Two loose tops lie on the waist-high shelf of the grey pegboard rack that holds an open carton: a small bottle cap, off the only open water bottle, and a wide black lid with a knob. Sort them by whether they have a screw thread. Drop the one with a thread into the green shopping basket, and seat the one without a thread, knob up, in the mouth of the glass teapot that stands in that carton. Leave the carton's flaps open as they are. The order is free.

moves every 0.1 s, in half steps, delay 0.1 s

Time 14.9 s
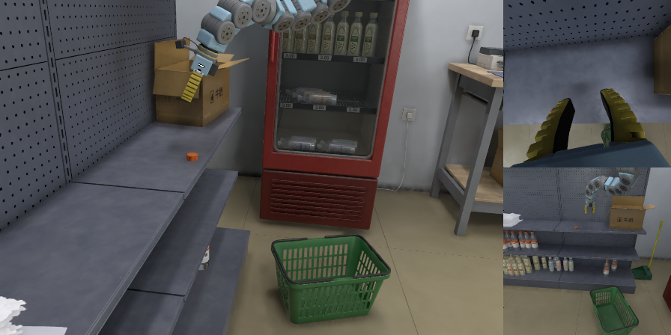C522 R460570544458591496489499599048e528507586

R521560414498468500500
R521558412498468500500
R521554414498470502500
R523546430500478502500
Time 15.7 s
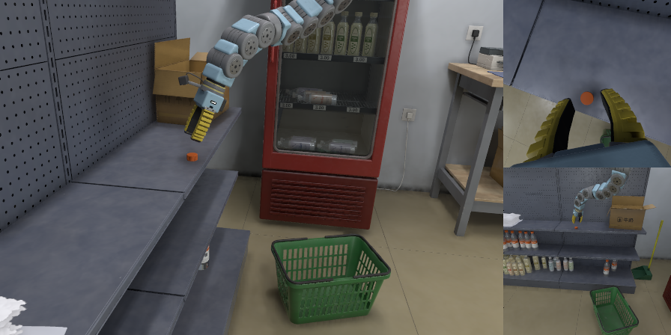C522 R467587517461591483459500591048e531514568

hold
hold
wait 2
R498500500
hold
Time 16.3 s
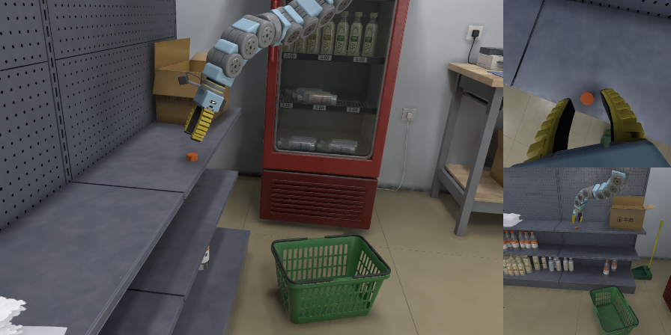C522 R467587518461591483459500591048e531514568

hold
hold
R496518494
R491538489
R491552489
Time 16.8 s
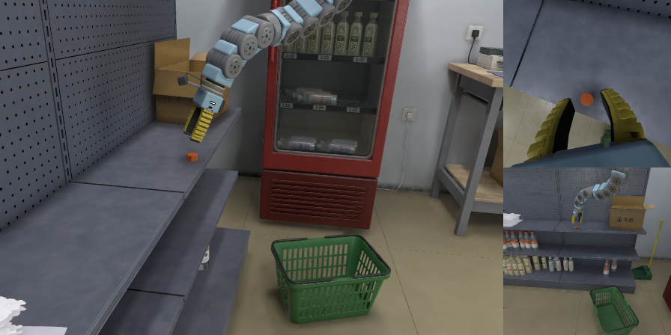C522 R466590516461591483459500591048e531515564

R496558496500500500500
R500546498
R502530500
R502516504
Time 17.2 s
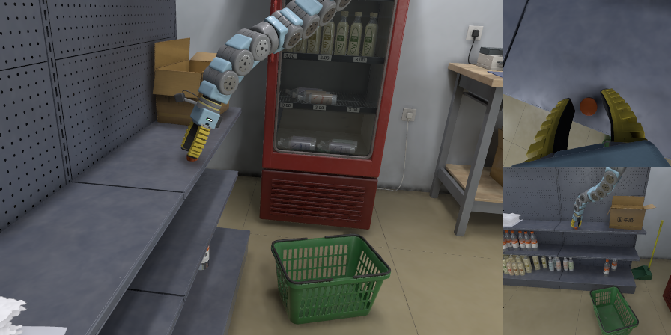C522 R465600515461591482459501591048e531516557

hold
hold
hold
hold
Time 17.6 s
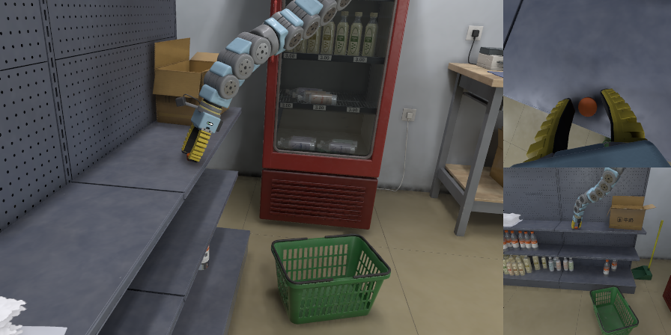C522 R465602515461591483459500591048e531517557

R500500498500500500475
hold
R500500500
hold
hold
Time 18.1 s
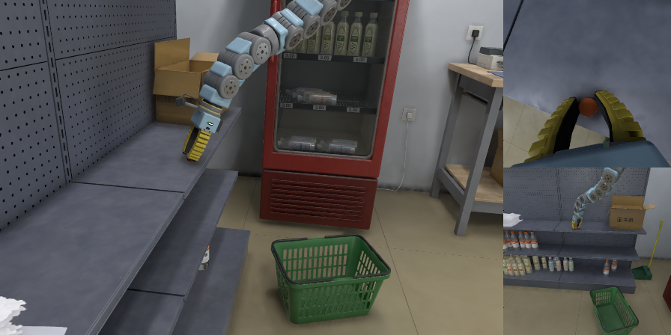C522 R465601515461591483459500591029e531516557

hold
R500500500500500500496
hold
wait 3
R500480500
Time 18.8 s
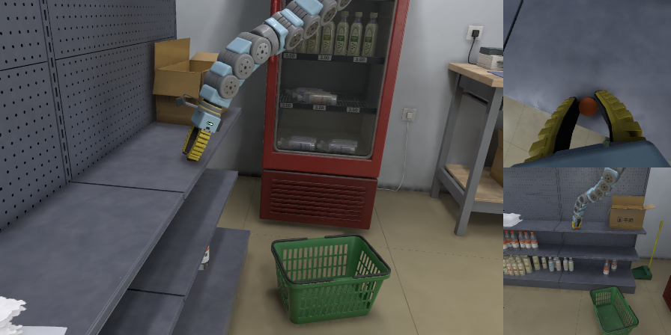C522 R465601515461591483459500591028e531516557

R500460500
R500456504
R500458500
R500474500
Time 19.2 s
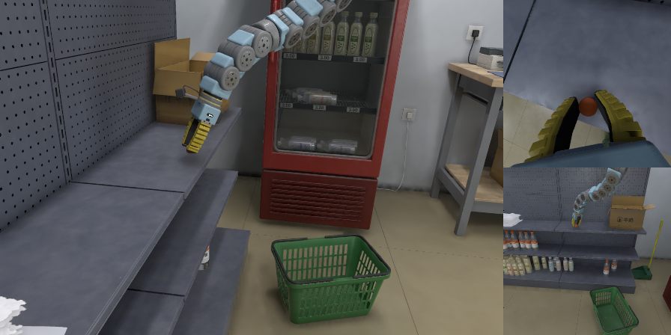C522 R465593516461590483459500591028e531515563

hold
hold
hold
R518496505
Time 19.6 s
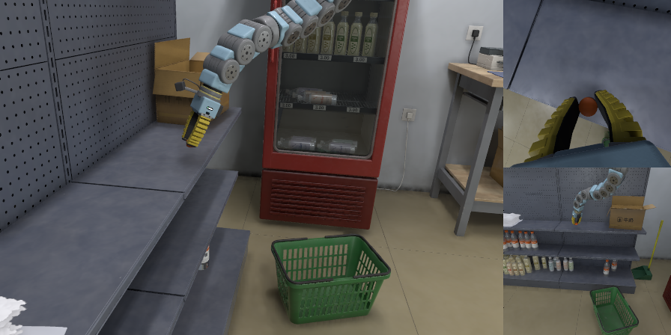C522 R465591515461591483459500591028e530514563

R541494511500498500500
R570502527500494500500e543524559
R587506535500492500500
R598518543500490498500
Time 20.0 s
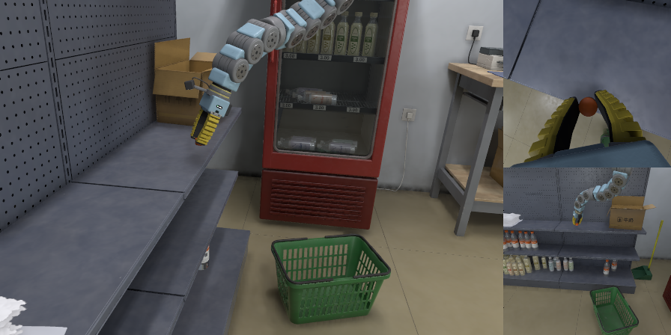C522 R476590519461590482457499590028e539518575

R596528545500488496500
R592538549500488496500
R590546551500488498500
R588550549500488498500
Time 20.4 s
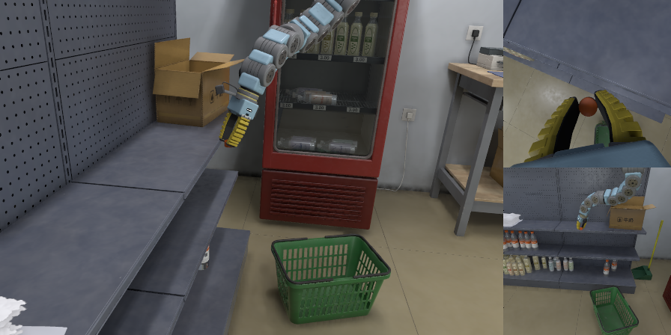C522 R496597529464591479450500586028e551522591

R584556550500488498500e556522556
R580558550502488498500e556524550
R578560550502490498500e554522546
R576560548500490498500e554522544
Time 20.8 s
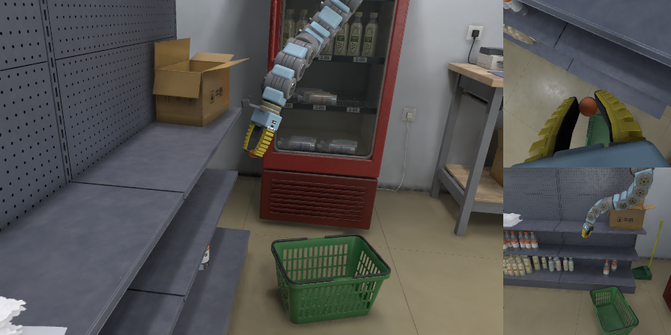C522 R515609540467591477442499582028e563527602

R576562550500492498500
R576562546500492498500
R576562548502492498500
R576562548500492498500
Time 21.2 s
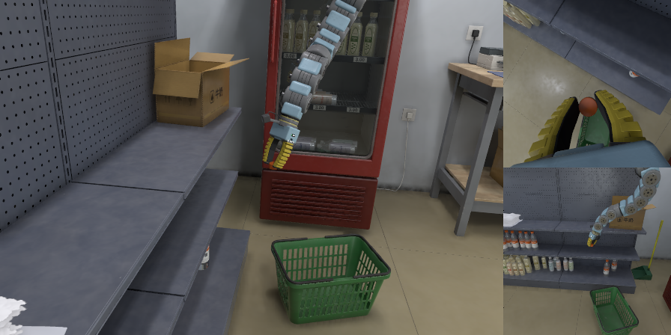C522 R532623551469592475437500578028e575532610

R574564548500492498500
R572562547500492500500e561520513
R574560546500494500500
R578560548502496498500
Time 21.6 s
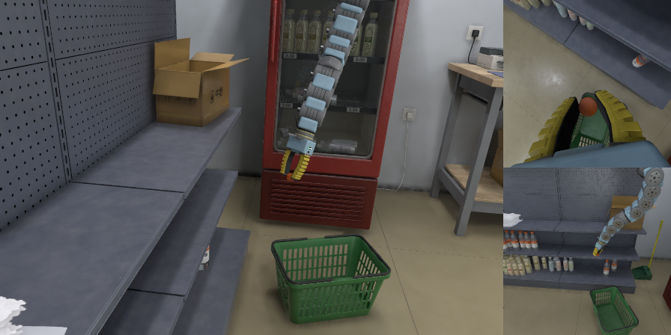C522 R548637562471592474433500574028e589537614

R574560548502494498500
R570556545500494498500
R570552545502496498500
R559542538502496498500
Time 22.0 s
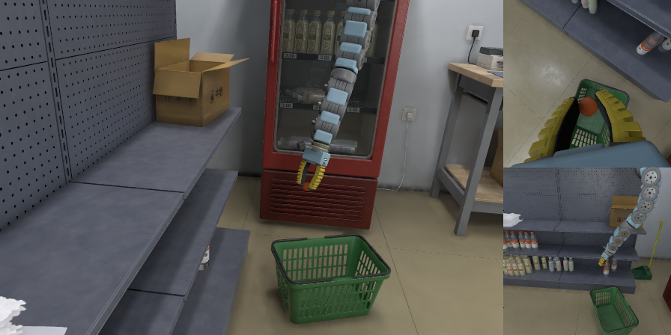C522 R564650572473592473430500571028e600541611

R546530527
R534526523500498500500
R536526521
R533522517500498498500
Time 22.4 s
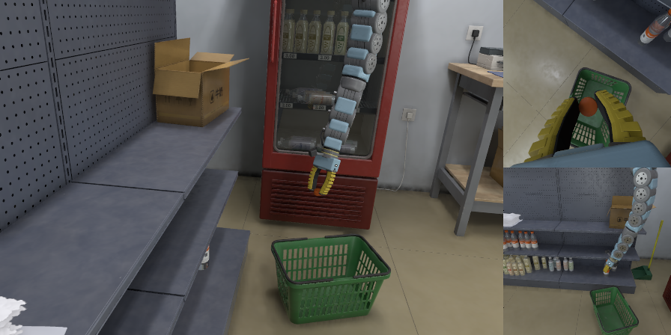C522 R574657578473592473428500570028e605543605

R530520520502498498500
R517514515
hold
hold
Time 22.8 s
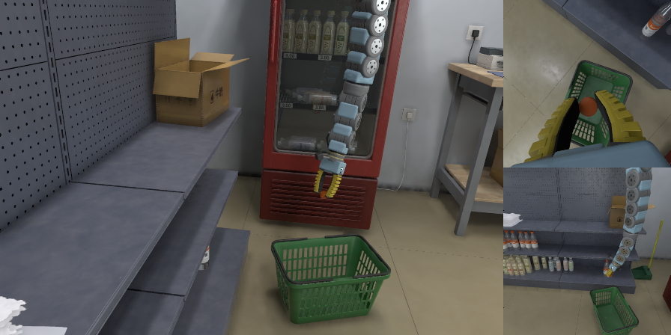C522 R580661582474593473428500569028e604544602

hold
hold
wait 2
R500506500e498506498
R500514500e498514498
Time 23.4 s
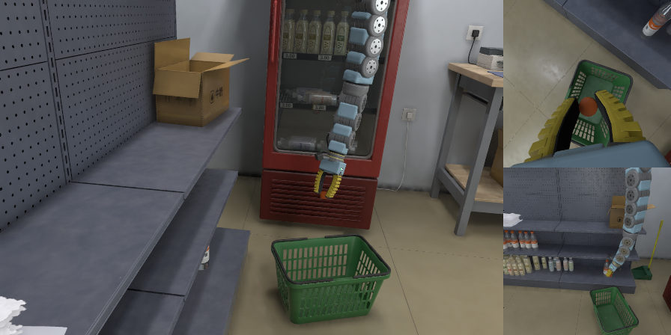C522 R580661582474593473428500569028e604545602

R500522500e500524500
R502532500e502532500
R500540500e500540498
R500546500e487544491
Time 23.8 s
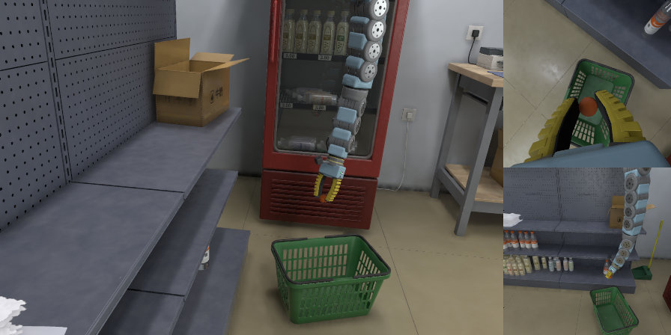C522 R580667582474593473428500569028e604551601

R500552500e460548479
R498550498e467546485
R496544498e490542497
R506542504e500540502
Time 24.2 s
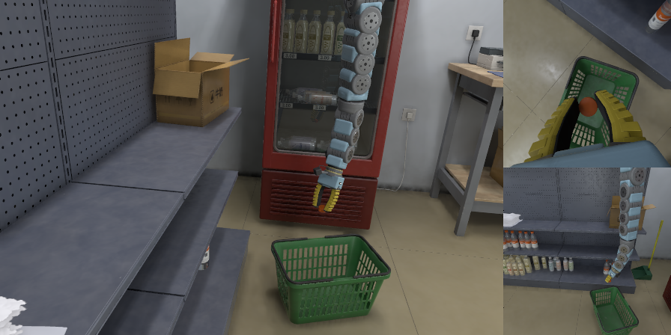C522 R579678581474593473428500569028e599562598

R504542500e500540502
R500542500e500542502
R500544500e498542500
R502544500e498542500
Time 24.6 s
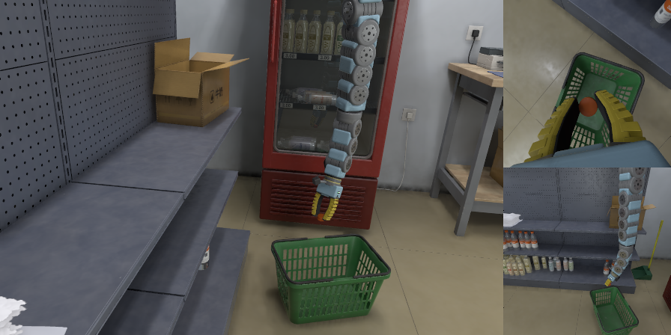C522 R580687582475593473428500569028e599571598

R500544500e498542500
R500544502e498542500
R500542500e504542504
R500542498e502540504
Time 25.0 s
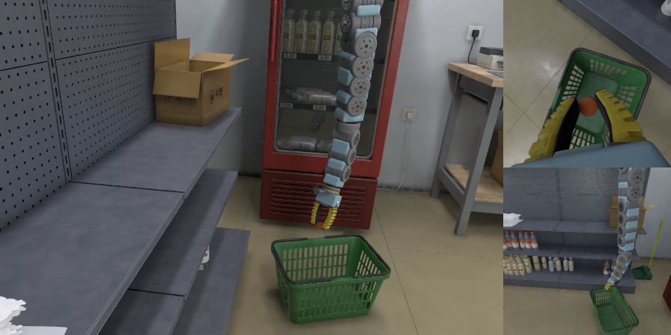C522 R580697582474593473428500569028e599581598

R502542500500498500500e500542500
R500542500e498542500
R500542500e500540500
R500542500e502542502
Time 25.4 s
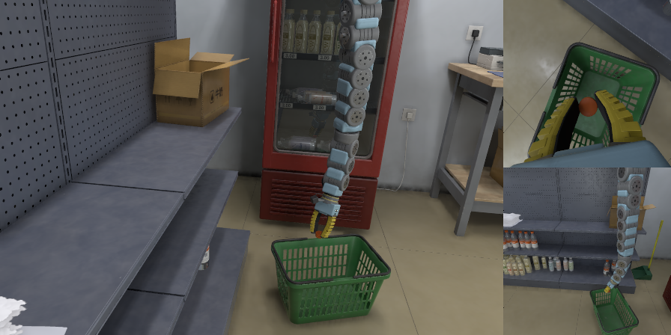C522 R580706582475593473427500569028e599590598

R500542500e500542500
R502544502e500542500
R500544500e500542500
R500542500e502542502
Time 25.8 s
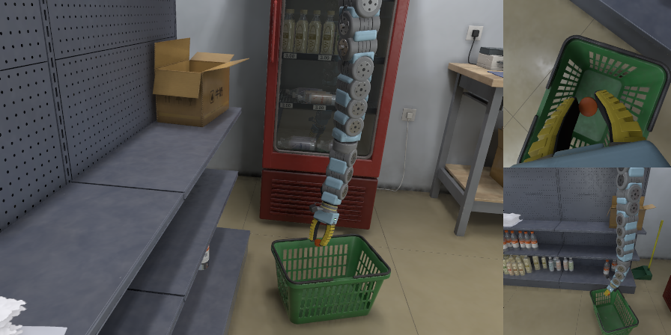C522 R580716582475593473427500569028e599600599

R500540500e502540502
R502540500e504540502
R500534500e527536512
R500526500e540530523
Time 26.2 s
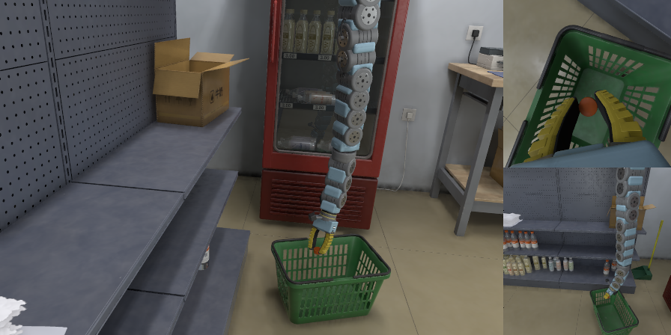C522 R580725582475593473427500569028e601608600

R500514500e525520516
R498506498e508508503
Re500502498
hold
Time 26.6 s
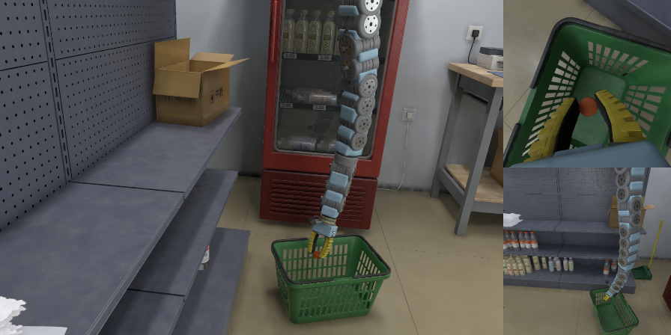C522 R580728581475593473427500568028e604611602

hold
R500500500500500500528
hold
hold
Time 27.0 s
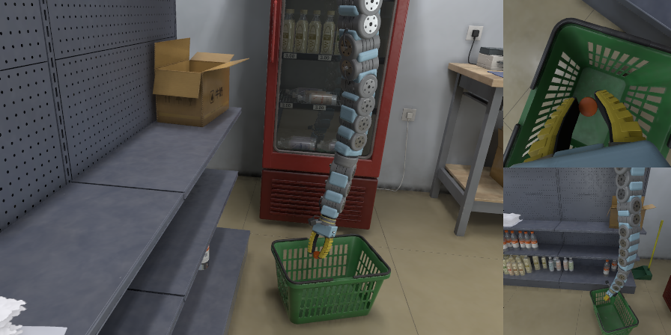C522 R580727582475593473427500569036e604611602

hold
hold
hold
hold
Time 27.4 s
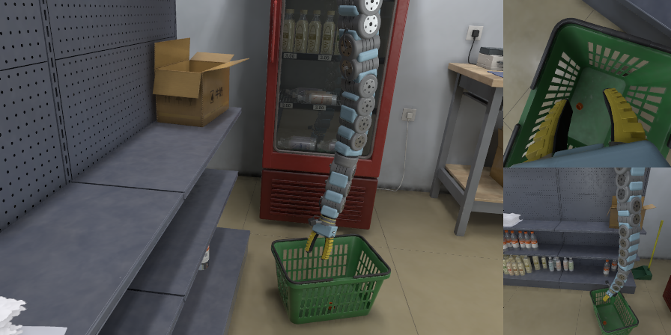C522 R580727582475593473427500569055e604611602

hold
hold
R502490500500500500536
R502476502
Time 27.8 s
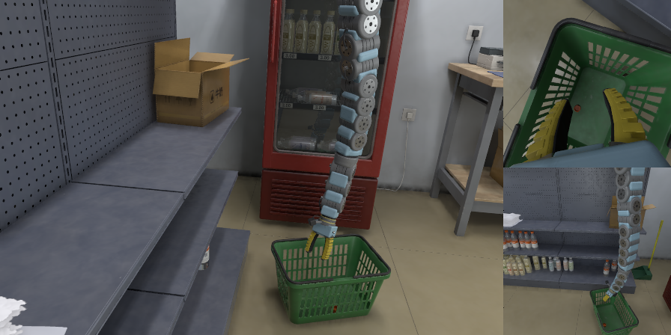C522 R580727581475593473427500569055e606610603

R504464506
R505458508
R503456508
R509452513
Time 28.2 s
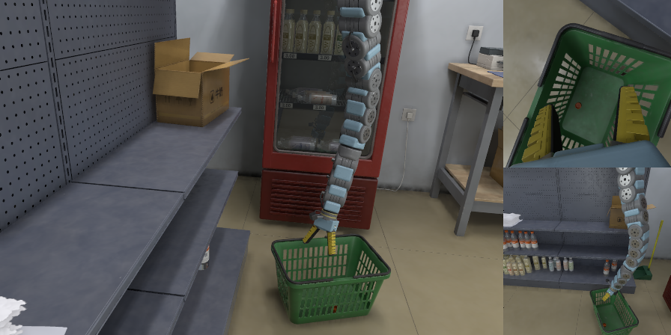C522 R581719583475593473427500568092e612605617

R518442521
R520450523
R513472515
R504488500
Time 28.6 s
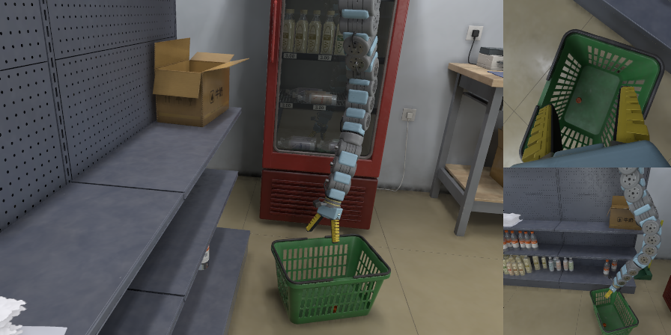C522 R585708587475593474427500568092e615598629

hold
R502500504
hold
hold
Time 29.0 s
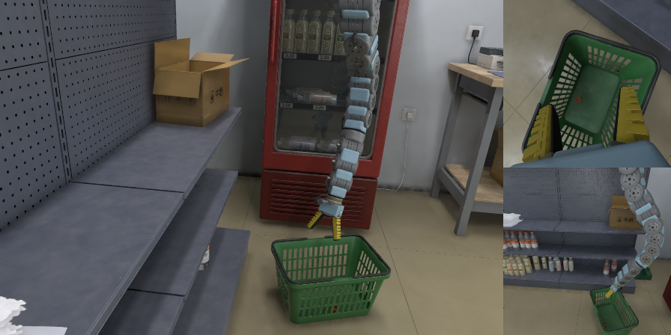C522 R585708587475593473427500569092e616598629

R500500500
hold
hold
hold
